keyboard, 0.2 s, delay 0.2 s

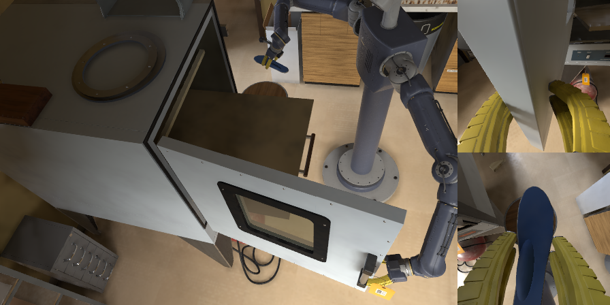R -45 1425 1559, -31 90 30, 68 0 73, 58. L 231 1464 358, -95 32 3, 3 1 100, 52. Camera 2451, -17 82 55, 98 20 0

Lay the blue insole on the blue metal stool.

R> a11 f44 w12 e1 x5 L> x28
